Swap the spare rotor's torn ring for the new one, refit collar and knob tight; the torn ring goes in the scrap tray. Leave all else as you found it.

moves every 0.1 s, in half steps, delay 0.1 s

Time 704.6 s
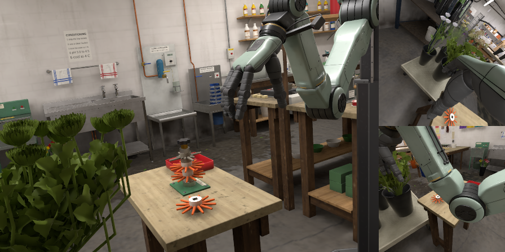C512 R544533432500600500413500451115t519487648i527625649m505626650r484626645e603545486

hold
Rm500498500
Ri497500500m500477498r500488501
Ri495500500m501448482r500451492
Ri493500499m502437455r502430465
Rm502455450r503442438
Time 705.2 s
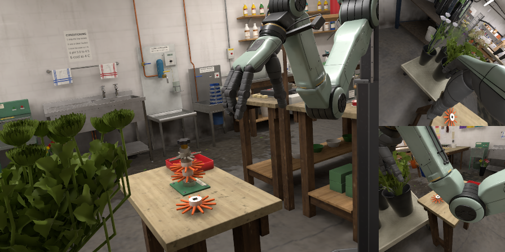C512 R544533432500600500413500451098t519487648i523624649m506584639r483590642e603545486

Rm502481466r503474446
Rm501496487
Rm500499493r500500492
Ri500501500m500500494
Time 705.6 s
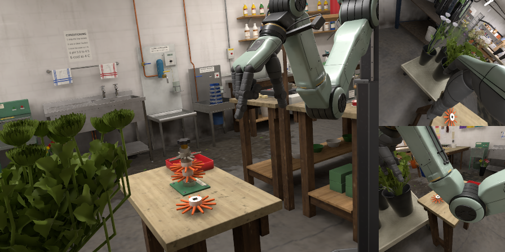C512 R544533432500600500413500451081t520487647i520621650m508553595r486548581e603545486

R495504510500502500500t500503501i500497500
R488512525500508500500t500507501i500493500
R479520548500514500500t500510501i500491500
R470528566500518500500t500511500i500491500
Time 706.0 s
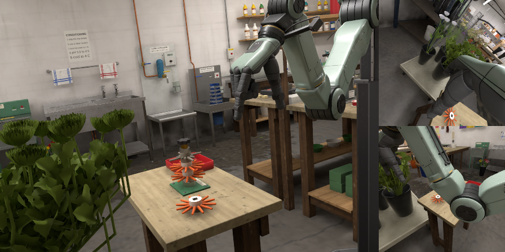C512 R542535436500600500411500455072t520492649i520615650m508553590r486548580e603547490

R465534579500522500500t500510500i500490500
R462534585500524500500t500510500i500490500
R460532587500524500500t500510500i500490500
R460530587502524500500t500511500i500490500
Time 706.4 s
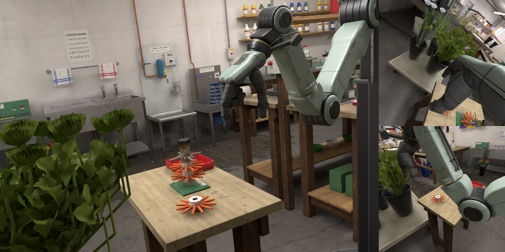C512 R534542453500600499404500470053t520506649i520602650m508553590r486548580e602554500

R460528589502526500500t500511500i500495500
R460526589500526500500t500503500i499500500
R460522589500524500500t500507499i500491499m500500499r500500498
R458520589502524500500t500499500i500498500m500499500r500500499
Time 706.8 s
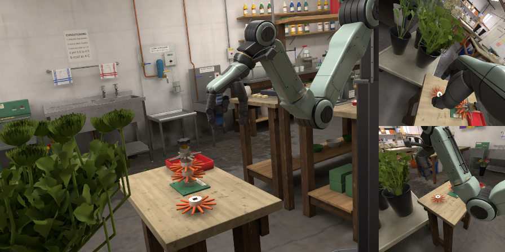C512 R526548471500600499401500487039t520516649i520596650m508553590r486548580e601557507

R458518591502524502500t500502500i500499500m500500501
R458516591502524502500t500501500m500500501r500500501
R460516591502524500500
R460516589500526500500
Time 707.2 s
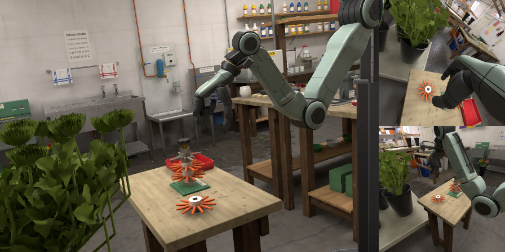C512 R515552493500600500400500508035t520518648i520593650m508552590r486548580e598559519

R458516589500526502500
R458514591502524502500
R460514591502524500500
R460516591500524500500
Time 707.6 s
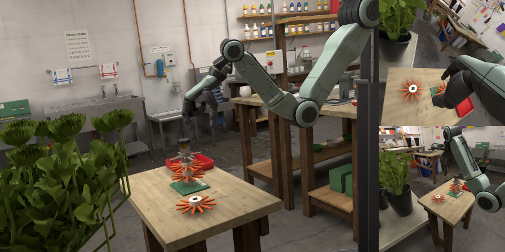C512 R506556514500600500404500527034t520519648i519593650m508552590r486548580e595558527

R460518589500524502500
R458520589502524502500
R462524585502524500500
R465526577500522502500
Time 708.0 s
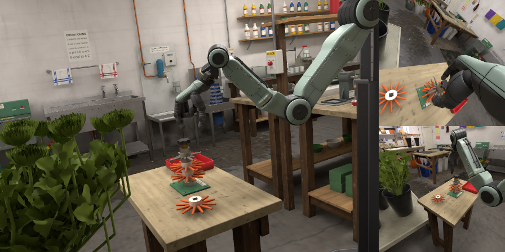C512 R497560534501600500410501544034t520519648i519593650m508552590r486548580e591556534

R474522558500518502500
R484514535502512502500
R491508517502506502500
R495506508
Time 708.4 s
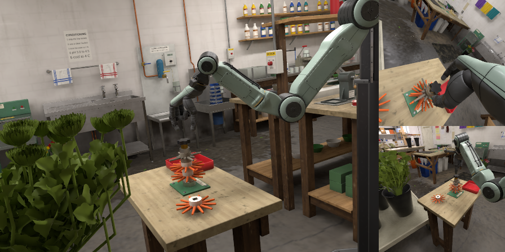C512 R492564545500600499416501554034t520519648i519593650m508552590r486548580e590555537

hold
hold
hold
R496514504
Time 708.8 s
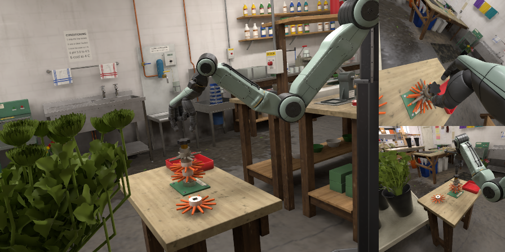C512 R491565546500600500416500555034t520519648i519593650m508552590r486548580e590555538

R491530509500502500500
R489542511
R491544509
R496538504
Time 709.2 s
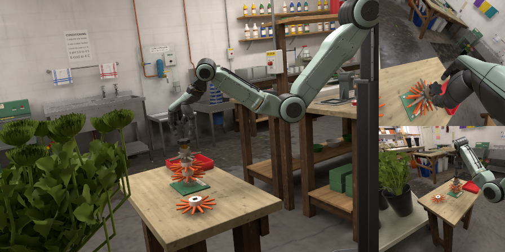C512 R489572548500600500417500556034t520519648i519593650m508552590r486548580e592557539

R500526502t500501500i500498500
R500514500t500505500i500495500
Rt500508500i500492500
Rt500510500i501490500
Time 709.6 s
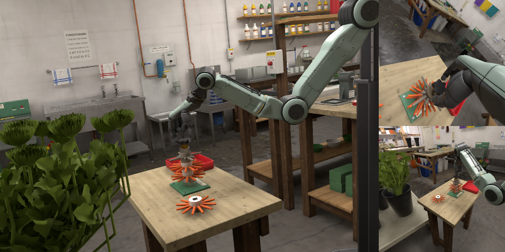C512 R489577548500600500417500556032t520520648i520591650m508552590r486548580e593558539

R500500500t500498500i501489500
Rt500502500i500498500
Rt501514498i501488497m500500497r500501498
Rt502528494i503477493m500499496r500500496
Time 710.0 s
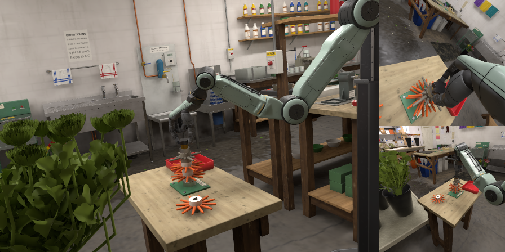C512 R489577548500600500417500556027t520522649i520584651m508552590r486548580e593558539

Rt503534490i505471490
R500500500500496500500m500500496r500500496
R500500500500482500500t503535490i505468489m500500496r500500497
R498500500500466500500m500500496r500500497
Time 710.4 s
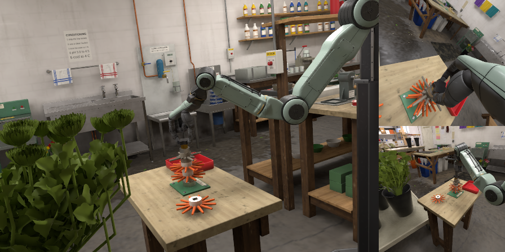C512 R489577548500600500415500553023t520525648i521583650m508552584r486548575e594559540

R498500500500448500500m500500496r500501497
R500500502500436500500
R500500502500430500500m500500496r500501497
R500500502498426500500
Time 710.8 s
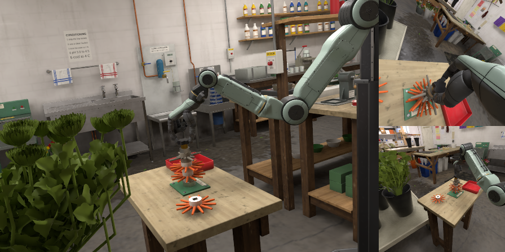C512 R489577548500600501401500514023t520525649i520583650m508552580r486549571e595560546

R500500502498422500500m500501497r500501497
R500500502500422500500
R500500504500424500500
R500500504498422500500m500501499r500501499
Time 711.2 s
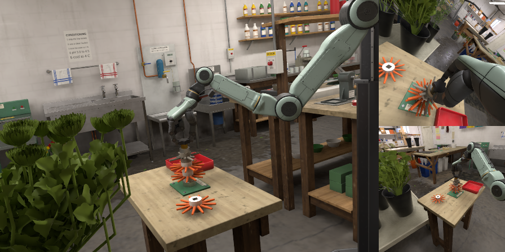C512 R489577548500600501410500457024t521525649i520583650m508553576r486550568e590554554

R500500504498420498500
R500500504498432498500t500521495i503480495
R500500504498464500500t500503499i501496499m500499501r500499500
R500500504500490500500t500499500i500500499r500499501
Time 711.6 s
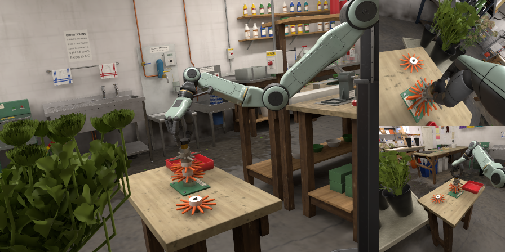C512 R489577548500600500443500418024t522525649i520584650m508554576r486551567e582545559

R500500502t499499500i500500499
Rt499499500i500499500
Rt499499500i500499500
Rt499495500i500502500
Rt499494500i500507500m500500505r500499504
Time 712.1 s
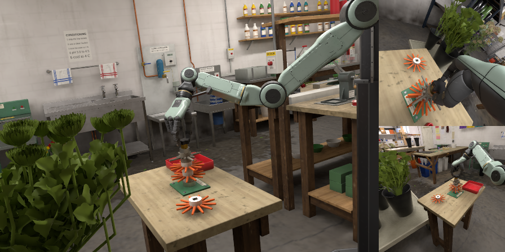C512 R489577548500600500445500417028t521523649i520587650m508553576r486550568e582545559

R498500498t499496500i500508500m500500507r500499506
R489498493t499499500i500505500m500499508r500498508
R477496488i500501500m500500507r500499507
R461496491500508500500i500499500m500500506
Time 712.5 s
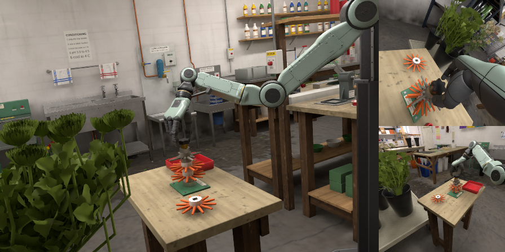C512 R487577547500600500445500417036t520518649i520594650m508552585r486548576e580542558

R449498491500514500500t499503500
R454498477500516502500t499507500r500500501
R465498460500518502500t500508500
R489498451500518502500t502509500
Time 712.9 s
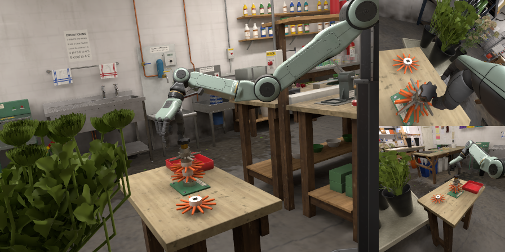C512 R478577544500600500437500423039t516515649i520594650m508552589r486548579e575537556

R511500451500518502500t505508500
R532502464500518500500t508504500
R547502483500518500500t508498500
R549502507500518500500t507493501
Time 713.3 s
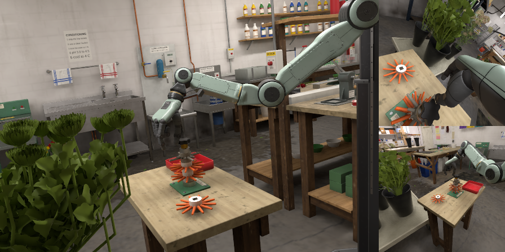C512 R480576535500600500427500431025t518529648i520594650m508552589r486548579e582546550

R544504527500518498500t504490501
R527504546500518498500t500489501
R508504558500516500500t496489501
R486502557500516500500t493491500
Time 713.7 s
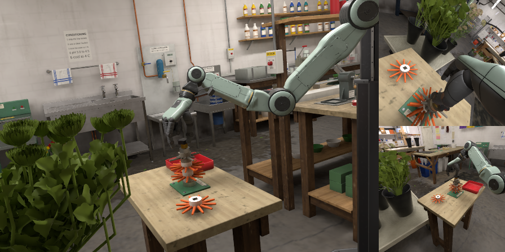C512 R488576541500600500419500442033t529521648i520594650m508552589r486548579e588552553

R465502550500518500500t491496500
R450500529500516500500t490502500
R446498506500516500500t493506500
R455498481500516500500t495508500
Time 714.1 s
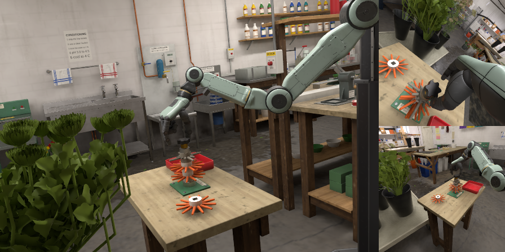C512 R481576550500600500413500451044t520510649i520594650m508552589r486548579e585549555

R467498464500518502500t500509500
R487498455502518502500t503509500
R509500453502518502500t507507500
R531502462500518500500t508502500
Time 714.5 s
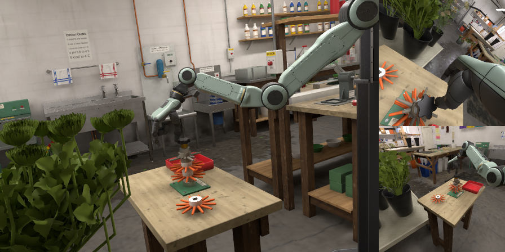C512 R474576543500600500407500464030t511523648i520594650m508552589r486548579e582547549

R549502479500518500500t508496501
R554504504500518500500t507491501
R550504529500518500500t504488502
R531504550500518498500t499487501
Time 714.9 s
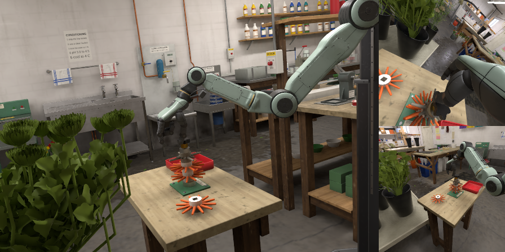C512 R483576539499600500403499476026t525527648i520594650m508552589r486548579e590555547

R514504559500516498500t495489501
R490502561500516500500t492494500
R469502552500516500500t491500500
R456500529500516500500t492505500
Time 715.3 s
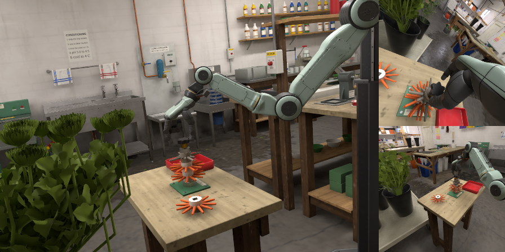C512 R484576551500600500401500489044t523510649i520594650m508552589r486548579e590555551

R450498505502516500500t495508500
R455498483502518500500t499510500
R466498466500518502500t502510500
R489498455500518502500t506508500
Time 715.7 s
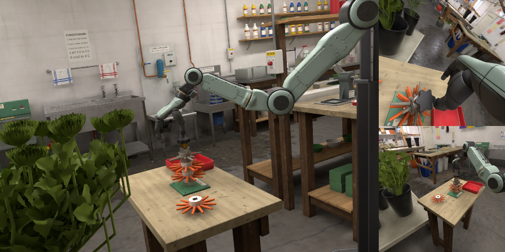C512 R475576553501600500400501500039t512514648i520594650m508552589r486548579e585550550

R511500451500518502500t507503500
R533502460500518500500t508497500
R548504477500518500500t507492501
R556504502500518500500t504487502
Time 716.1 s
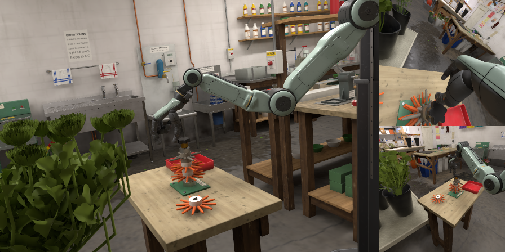C512 R477575543500600500401500514023t521531647i520594650m508552589r486548579e588553542

R554504526500518498500t500486502
R537502546500516498500t496489501
R518502557502516498500t493493500
R494502561502516500500t492499499
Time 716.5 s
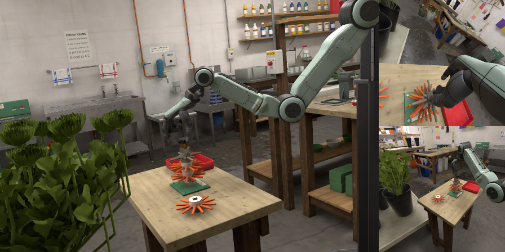C512 R486575549500600499404500527041t526513649i520594650m508552589r486548579e593558544

R475502550500516500500t493504499
R460500531500518500500t495509500
R453500509500518500500t499511500
R455498485502516500500t503511500
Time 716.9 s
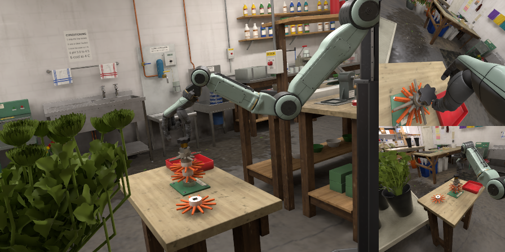C512 R480576558500600499408500539042t513512648i520594650m508552589r486548579e587552546

R468498466502518502500t507509500
R489500453500518502500t507504500
R510502447500518500500t508499501
R533502458500518500500t507493502
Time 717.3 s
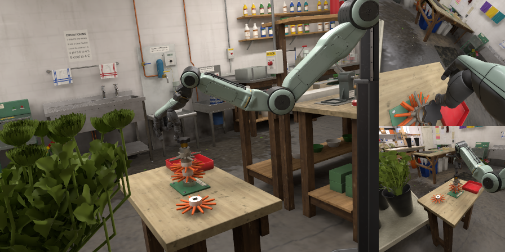C512 R474575553500600500413500549025t515529647i520594650m508552589r486548579e583549542

R546504475500516500500t505489502
R543504491502510500500t500487502
R532502500t496489501
R524502492t494492500
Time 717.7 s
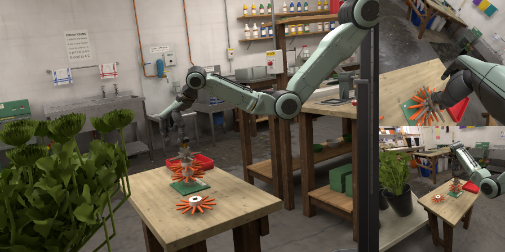C512 R482575546500600500419499558033t526520649i520594650m508552589r486548579e589554537

R521500485t494495500
R524500498t495498499
R525500518t498503500
R517500519t500505500
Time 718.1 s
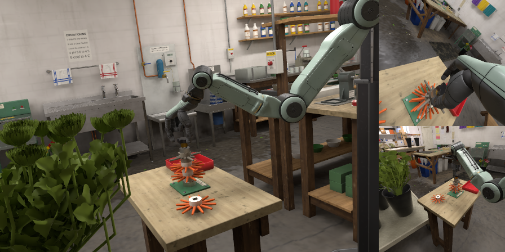C512 R488575546500600501419499558039t519514649i520594650m508552589r486548579e592557538

R507500508
hold
hold
hold
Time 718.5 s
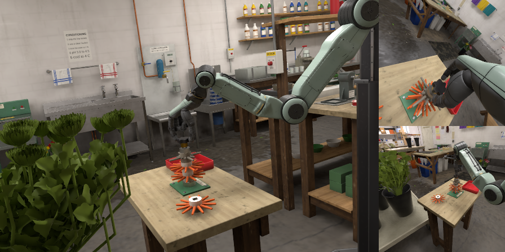C512 R489575548500600500419500558035t519519649i520594650m508552589r486548579e593558538

hold
Rt500503500i500497500
Rt500504500i500495500
Rt500504500
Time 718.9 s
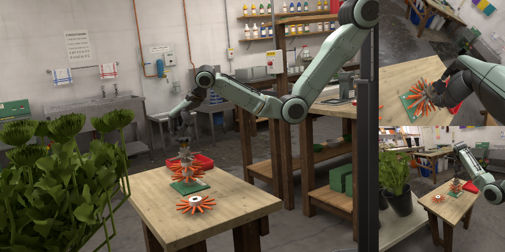C512 R489575548500600500419500558032t519520649i520592650m508552589r486548579e593558538

Rt500505500i500495500
Rt500504500i500495500
Rt500505500
Rt500501500i500499500
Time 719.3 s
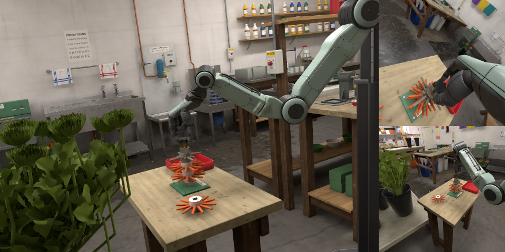C512 R489575548500600500419500558026t519524649i520587650m508552589r486548579e593557538

Rt501507499i501494499m500500499r500500499
Rt501513497i502488498m500500496r500500496
Rt501516496i502485497
R500500500500486500500m500500496r500500496
R500500500500460500500t501516497i502485497m500500496r500500497
R500498502498438500500m500500496r500500497
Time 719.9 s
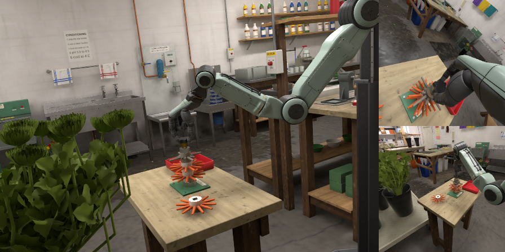C512 R489575548500600501414500551024t520526648i520586650m508552584r486548575e594559540

R500498502498428500500m500500496r500501497
R500498500500424500500
R500498500500422500500m500500496r500501497
R500498500498420500500
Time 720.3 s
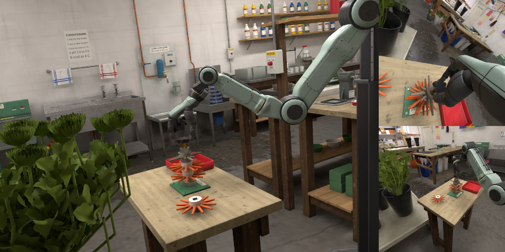C512 R489575548500600501400500498024t520526649i520585650m508552580r486549571e594559548

R500498502498420498500m500501497r500501497
R500498502498422498500
R500496500498422500500
R500496500498420500500m500501499r500502499
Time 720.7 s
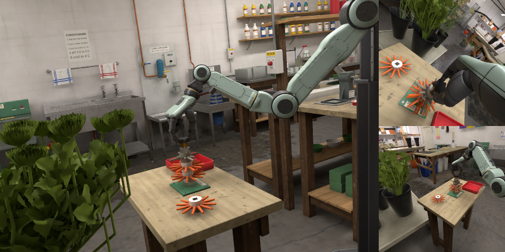C512 R489575548500600501419500442024t521526649i520585650m508553576r486550568e587551556

R500496500498424498500
R500494502498452498500
R500494500
R502496500500498500500
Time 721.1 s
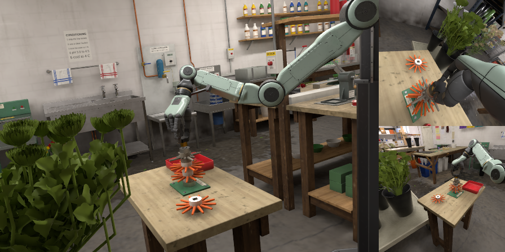C512 R489575548500600500451500413024t520526649i520586650m508554575r486552567e580542559

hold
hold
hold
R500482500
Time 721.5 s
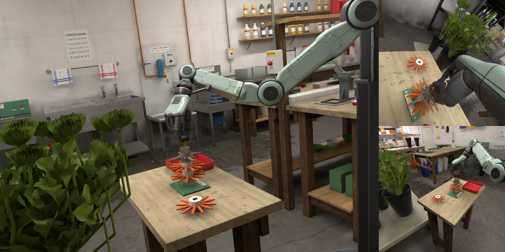C512 R489574548500600500452500413024t520526649i520586650m508554575r486552567e580542559

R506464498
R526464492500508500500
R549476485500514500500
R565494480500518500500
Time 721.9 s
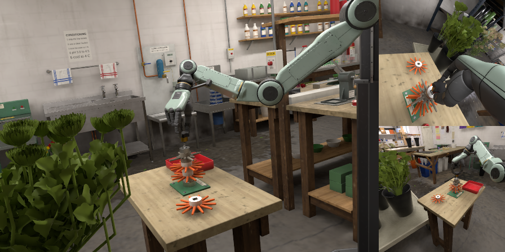C512 R493568547500600500448500415024t520526649i520586650m508554575r486552567e583546558

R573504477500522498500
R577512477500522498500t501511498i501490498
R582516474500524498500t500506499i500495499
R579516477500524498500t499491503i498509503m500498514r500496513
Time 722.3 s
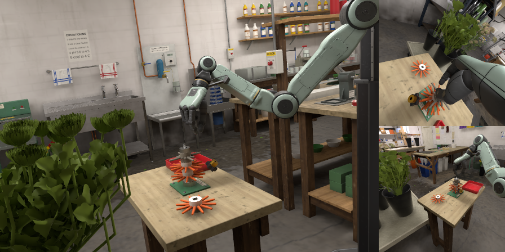C512 R507568542499600500437499423001t521542646i522570647m508554575r486552567e594557555

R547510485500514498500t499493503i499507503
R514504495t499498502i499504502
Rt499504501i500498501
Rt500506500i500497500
